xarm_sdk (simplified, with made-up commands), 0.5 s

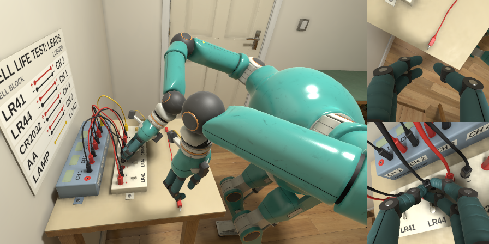R 619 39 60, 64 8 -77, -24 -92 -30, 0, tips 0 -9 145, 12 11 147, -12 -2 142. L 462 241 125, 1 -14 -99, -90 -44 5, 17, tips 0 18 145, 12 -17 146, -12 -16 146. Base. Camera 553 550 526, -18 -82 -55, -98 16 8
right.set_servo_cartesian([618.5, 39.5, 59.7, -158.5, -34.7, -27.4])
right.set_gripper_position(0)
right.move_thumb(0.0, -9.0, 145.1)
right.move_index(11.5, 11.4, 146.8)
right.move_middle(-11.5, -2.0, 142.5)
left.set_servo_cartesian([462.2, 240.5, 125.1, 176.9, -7.7, -63.8])
left.set_gripper_position(117)
left.move_thumb(0.0, 18.0, 145.5)
left.move_index(11.5, -16.7, 146.5)
left.move_middle(-11.5, -16.2, 146.1)
base.move(0.0, 0.0, 0.0)

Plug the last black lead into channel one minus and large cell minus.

right.set_servo_cartesian([618.3, 39.5, 51.9, -158.5, -34.7, -27.5])
right.move_thumb(0.0, 10.1, 134.5)
right.move_index(11.5, -11.7, 135.2)
right.move_middle(-11.5, -9.0, 138.0)
left.set_servo_cartesian([462.2, 240.5, 125.0, 176.9, -7.7, -63.8])
left.set_gripper_position(118)
left.move_thumb(0.0, 17.5, 145.6)
left.move_index(11.5, -16.2, 146.5)
left.move_middle(-11.5, -16.5, 146.2)
base.move(0.0, -0.1, 0.0)
